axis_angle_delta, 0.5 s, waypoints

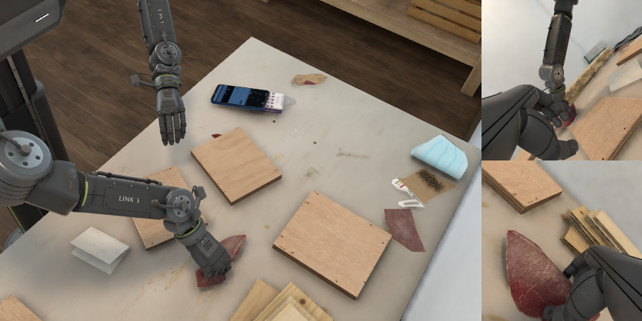R 599 -12 12, 0 0 -100, 100 0 0, 21, tips 11 14 104, 13 57 104, 5 37 55, -8 34 50, -18 34 45. L 333 149 98, 40 -40 -82, -58 59 -57, 26, tips 12 -20 104, 18 -58 105, 4 -58 105, -10 -59 102, -23 -61 92. Camera 865 -380 978, -32 52 -79, 81 58 5

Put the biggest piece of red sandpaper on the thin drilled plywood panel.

right position: 0.3 -0.2 0.1; rotation: -0.20 -0.98 0.00 1.1; gripper: 0.4; thumb: 0.2 1.3 -0.1; index: 0.1 -0.6 0.0; middle: 0.0 0.1 -0.1; ring: 0.0 0.1 -0.2; little: 0.0 0.1 -0.2
left position: 0.2 0.0 -0.1; rotation: 0.04 1.00 0.04 0.2; gripper: 2.6; thumb: 0.0 0.0 0.0; index: 0.0 0.0 0.0; middle: 0.0 0.0 0.0; ring: 0.0 0.0 0.0; little: 0.0 0.0 0.0
